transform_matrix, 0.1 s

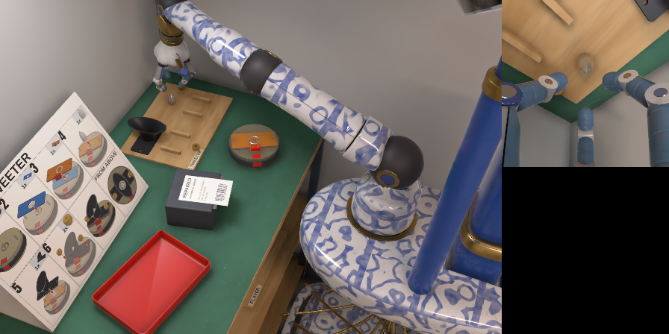R 706 -203 904, 13 -3 -99, 95 30 12, 41, tips 0 -29 147, 25 14 146, -25 15 146. Base. Camera 27 888 1946, 25 -63 -74, -92 -39 1
matrix: -0.291 0.947 0.134 0.706 0.954 0.298 -0.031 -0.203 -0.069 0.119 -0.990 0.904; gripper: 0.041; thumb: 0.000 -0.029 0.147; index: 0.025 0.014 0.146; middle: -0.025 0.015 0.146
base: 0.000 0.000 0.000

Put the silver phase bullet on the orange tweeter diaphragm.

matrix: -0.294 0.945 0.141 0.707 0.953 0.301 -0.028 -0.203 -0.069 0.126 -0.990 0.902; gripper: 0.042; index: 0.025 0.014 0.147; middle: -0.026 0.014 0.147
